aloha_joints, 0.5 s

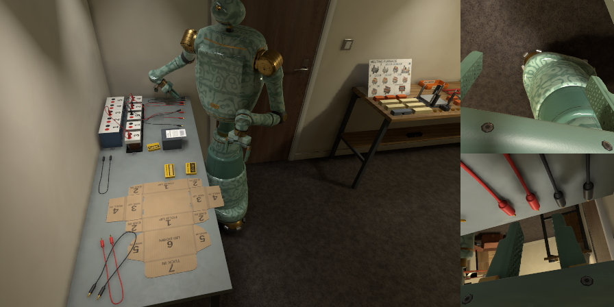R joints -48 32 41 73 111 -132 50, -108 -511 55, -41 58 -71, -81 -58 0, 32. L joints -14 15 -9 132 55 -127 63, 282 237 121, 19 0 -98, 0 -100 1, 110. Torso joints 479. Base. Camera 1256 755 1036, -67 -38 -64, -53 84 6
[-0.243, 0.269, -0.165, 2.299, 0.956, -2.221, 1.102, 1.00, -0.840, 0.555, 0.714, 1.271, 1.938, -2.304, 0.865, 0.29, 0.479, 0.000, 0.000, 0.000]

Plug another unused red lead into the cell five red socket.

[-0.243, 0.269, -0.166, 2.298, 0.954, -2.219, 1.102, 1.00, -0.759, 0.474, 0.688, 1.224, 1.754, -2.253, 0.756, 0.20, 0.480, 0.000, 0.000, 0.000]
